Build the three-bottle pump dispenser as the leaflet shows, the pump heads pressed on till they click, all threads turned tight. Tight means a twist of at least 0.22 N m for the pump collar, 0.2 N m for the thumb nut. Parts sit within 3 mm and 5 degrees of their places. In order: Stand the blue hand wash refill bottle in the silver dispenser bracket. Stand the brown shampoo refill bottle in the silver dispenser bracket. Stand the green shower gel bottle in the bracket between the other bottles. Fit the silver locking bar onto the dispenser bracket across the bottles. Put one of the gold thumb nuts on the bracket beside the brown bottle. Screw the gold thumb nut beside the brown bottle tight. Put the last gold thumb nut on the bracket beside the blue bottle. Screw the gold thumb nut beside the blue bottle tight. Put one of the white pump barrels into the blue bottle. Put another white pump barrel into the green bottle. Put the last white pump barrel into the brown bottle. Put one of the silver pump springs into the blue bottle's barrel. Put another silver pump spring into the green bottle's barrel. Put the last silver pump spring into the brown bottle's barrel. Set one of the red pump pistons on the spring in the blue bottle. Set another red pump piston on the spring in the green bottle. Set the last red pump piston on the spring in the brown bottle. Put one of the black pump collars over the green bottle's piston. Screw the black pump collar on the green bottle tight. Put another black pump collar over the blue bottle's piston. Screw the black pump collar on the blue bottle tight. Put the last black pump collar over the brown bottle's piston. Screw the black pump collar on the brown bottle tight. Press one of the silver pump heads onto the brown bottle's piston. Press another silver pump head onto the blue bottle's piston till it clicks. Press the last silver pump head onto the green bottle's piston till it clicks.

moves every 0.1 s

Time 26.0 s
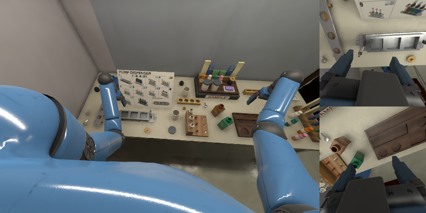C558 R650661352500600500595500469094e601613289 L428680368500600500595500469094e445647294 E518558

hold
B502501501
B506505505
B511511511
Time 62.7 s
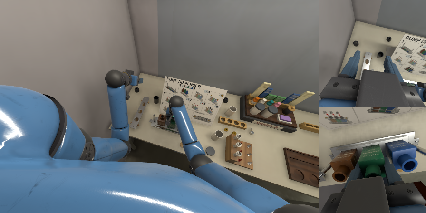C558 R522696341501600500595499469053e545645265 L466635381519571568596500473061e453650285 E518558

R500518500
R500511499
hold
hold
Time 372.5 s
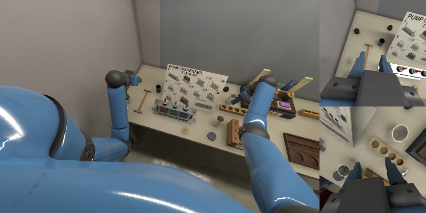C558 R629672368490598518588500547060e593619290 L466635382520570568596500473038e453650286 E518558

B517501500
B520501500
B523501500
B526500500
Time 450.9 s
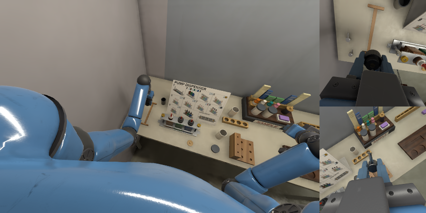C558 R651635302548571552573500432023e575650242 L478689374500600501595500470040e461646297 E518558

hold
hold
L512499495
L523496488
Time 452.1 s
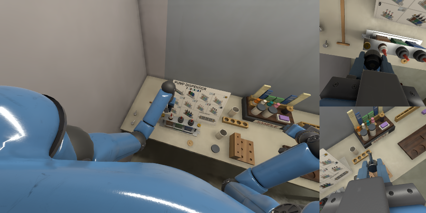C558 R651635302548571552573500432023e575650241 L514685357500600501595501470040e472646291 E518558

L523506489
L513509494
L506506498
L501502500
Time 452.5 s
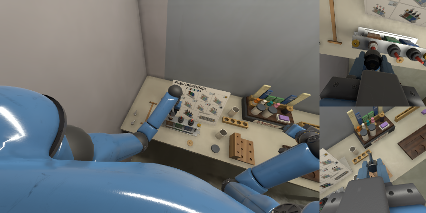C558 R651635302548571552573500432023e575650242 L521688354500600501595500470040e474646291 E518558

hold
hold
L500503500500501500500
L501508501
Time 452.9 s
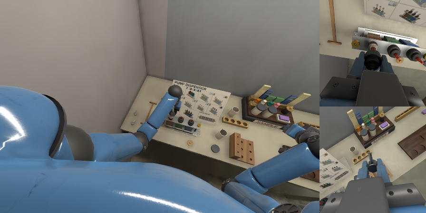C558 R651635302548571552573500432023e575650242 L521689354500600501595500469040e474646291 E518558

L501515501
L500518501501500500500
L500516500
L500513500
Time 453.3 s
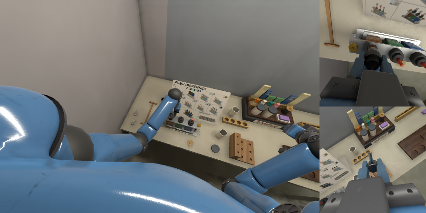C558 R651635302548571552573500432023e575650241 L521696354500600502595501469040e473646290 E518558

L499511499
L499511498
L499512498
L499513498
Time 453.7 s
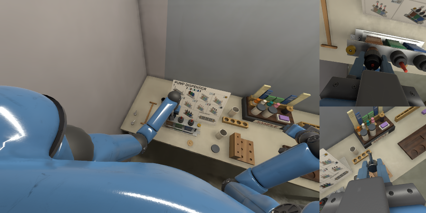C558 R651635302548571552573500432023e575650242 L521701354500600502595501469040e473647289 E518558

L499513499
L499514499
hold
hold
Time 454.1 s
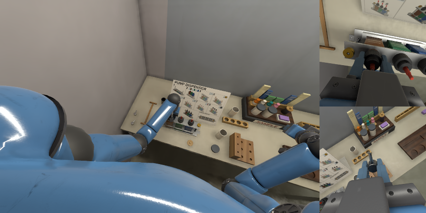C558 R651635302548571552573500432023e575650242 L521705354500600502595501469040e473647289 E518558

L500502500500500499500
hold
hold
L500501499500522500500
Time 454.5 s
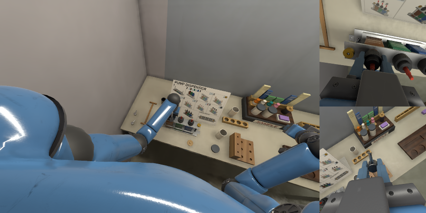C558 R651635302548571552573500432023e575650242 L521705354500600502595500469040e473647289 E518558

L500502499500544500500
L500502500500552500500
L500502499500553500500
L499501499500553500500
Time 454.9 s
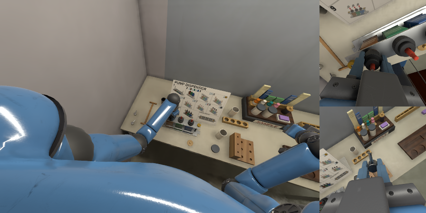C558 R651635302548571552573500432023e575650242 L521705354501600501551501414040e473647289 E518558

L499502499500553500500
L499502500500553500500
L499502499500552500500
L499502499500552500500
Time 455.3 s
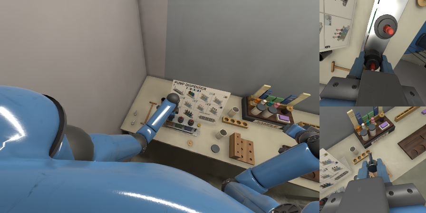C558 R651635302548571552573500432023e575650242 L521706354502600500484501401040e472647289 E518558

L499502500500553500500
L499502500500553500500
L499502500500553500500
L499502500500553501500
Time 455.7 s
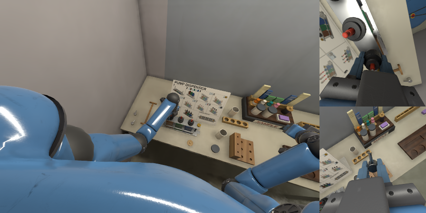C558 R651635302548571552573500432023e575650242 L521706354501600499413501450040e473646290 E518558

L499502500500553501500
L499502500500553500500
L498502500500549500510
L499502500500533500500
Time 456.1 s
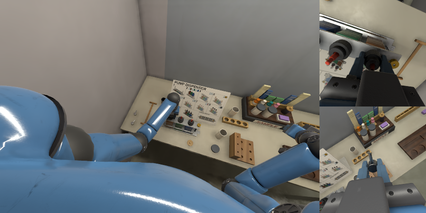C558 R651635302548571552573500432023e575650242 L521706354500600499403501525040e473646290 E518558

L499502500500516500500
L499501500500506501500
hold
hold
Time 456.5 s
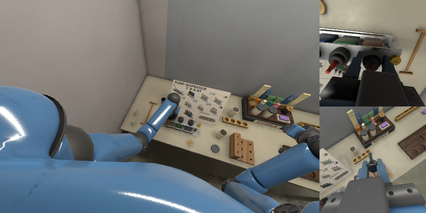C558 R651635302548571552573500432023e575650241 L521706354499600499408500539050e473646290 E518558

hold
hold
hold
L500499500501476499500
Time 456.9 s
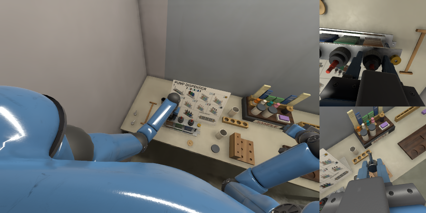C558 R651635302548571552573500432023e575650242 L521706354499600499406500534050e473646290 E518558

L501499500502451499500
L501500499501442500500
L500500499500442500500
L500500500500442500500
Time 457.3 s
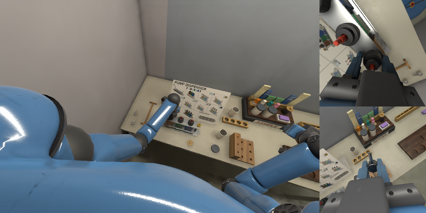C558 R651635302548571552573500432023e575650242 L521706354500600500413500451050e473646289 E518558

L500499500500441500500
L500499500500441500500
L500500500500442500500
L500500500500442500500
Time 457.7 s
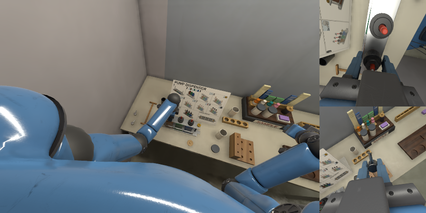C558 R651635302548571552573500432023e575650242 L521706354500600500484500401050e473646289 E518558

L500500500500442499500
L500500499500442499500
L499500499499442500500
L500499500499442500500
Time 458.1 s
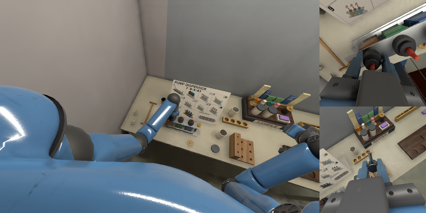C558 R651635302548571552573500432023e575650242 L521706354500600500566500425050e473646289 E518558

L500499500500441500500
L500500500500441500500
L500500500500442500500
L500500500500442500500
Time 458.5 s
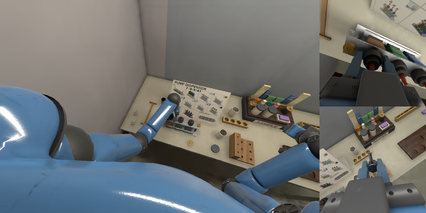C558 R651635302548571552573500432023e575650242 L521706354500600500600500504050e473646290 E518558

L500500500500442500500
L500500500500442499500
L500499500500441499500
L499500499500442500500
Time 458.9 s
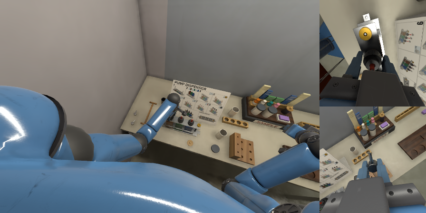C558 R651635302548571552573500432023e575650242 L521706354500600500559500581050e473646289 E518558

L499500500500442500500
L500500500500442500500
L500499500500445500486
L500499500500463500500
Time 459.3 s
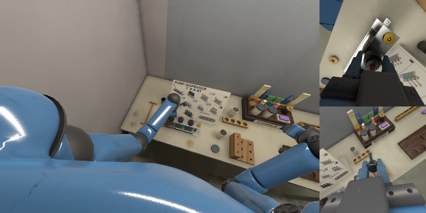C558 R651635302548571552573500432023e575650242 L521706354500600500482500598050e473646289 E518558

L500500500500483500500
hold
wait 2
L500500499500500500493
L500500499500500500504
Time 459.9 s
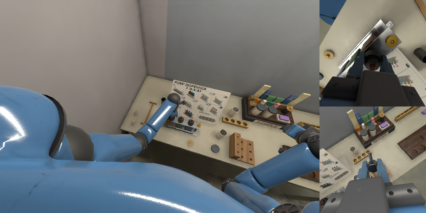C558 R651635302548571552573500432023e575650242 L521706354500600500473500596041e473646289 E518558

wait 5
L499501499
hold
hold
L500501499500524500500
L500501500500549500500
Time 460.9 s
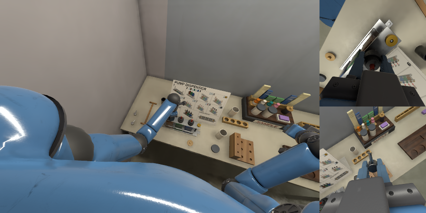C558 R651635302548571552573500432023e575650242 L521706354500600501487499599041e473647289 E518558

L499501500500558500500
L499501500500559500500
L500501499500559501500
L500501500500559501500
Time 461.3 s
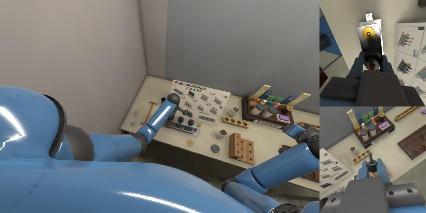C558 R651635302548571552573500432023e575650242 L521706354500600500560499580041e473647289 E518558

L499501500500558500500
L499501500500558500500
L500501499500558501500
L500501499500559501500
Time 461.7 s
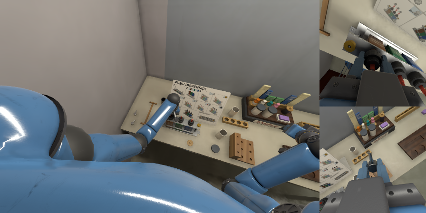C558 R651635302548571552573500432023e575650242 L521706354500600500600500492041e473646289 E518558

L499501500500559500500
L499501500500558500500
L499501500500558501500
L500501500500558501500
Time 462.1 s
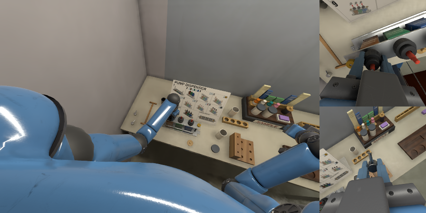C558 R651635302548571552573500432023e575650242 L521706354500600500557500418041e473646289 E518558

L500501500500559500500
L499501499500559500500
L499501499500558500500
L500501499500558500500
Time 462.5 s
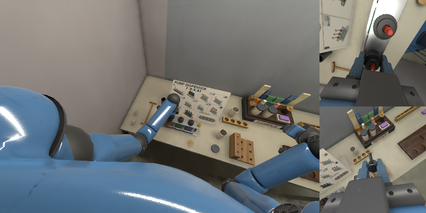C558 R651635302548571552573500432023e575650242 L521706353500600500472500404041e473647289 E518558

L500501500500558500500
L500501500500559500500
L500501499500559500500
L500501499500558500500
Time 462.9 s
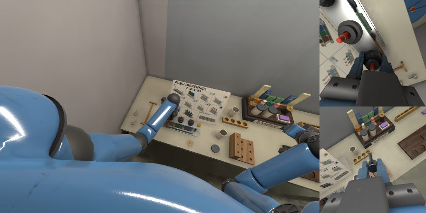C558 R651635302548571552573500432023e575650242 L521706354500600500408500462041e473646289 E518558

L500501499500558500500
L499501500500555500510
L499501500500537500509
L500501499500516500500
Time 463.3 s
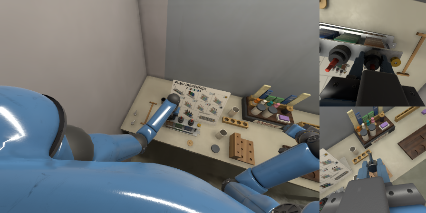C558 R651635302548571552573500432023e575650242 L521706354500600500406500535041e473647289 E518558

L500501499500505500500
hold
L500499501
hold
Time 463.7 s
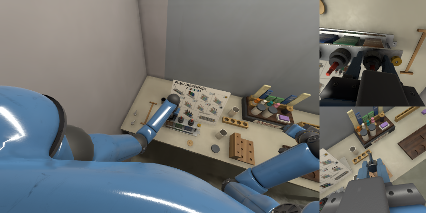C558 R651635302548571552573500432023e575650242 L521707353500600500408500539050e473647289 E518558

hold
hold
L500500500500476500500
L500500500500451500500
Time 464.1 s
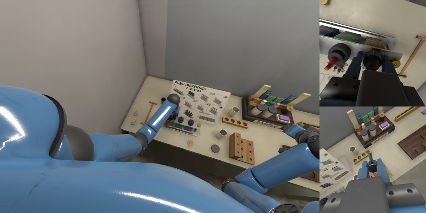C558 R651635302548571552573500432023e575650242 L521707354500600500401500514050e473647289 E518558

L500500500500442500500
L500499500500442500500
L500499500500442499500
L500500499500442499500
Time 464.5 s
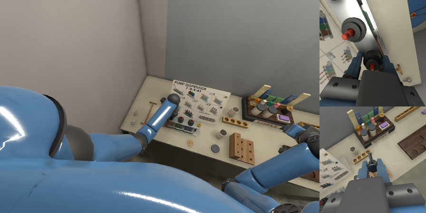C558 R651635302548571552573500432023e575650242 L521707353500600501426501432050e473647289 E518558

L499500499499441500500
L500500500499442500500
L500500500500442500500
L500500500500442500500
